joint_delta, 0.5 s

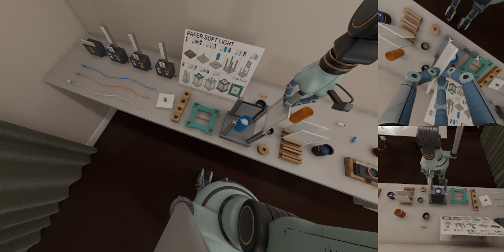R joints -3 -5 112 -5 66 -87, 360 2 335, -1 -7 -100, -2 100 -7, 1, tips 0 -10 147, 6 5 146, -6 5 146. Torso joints 278. Base. Camera 24 231 702, 34 13 -93, 37 -93 0

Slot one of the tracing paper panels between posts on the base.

R503551560499396505499t500511494i489492493m512492492 B500500500
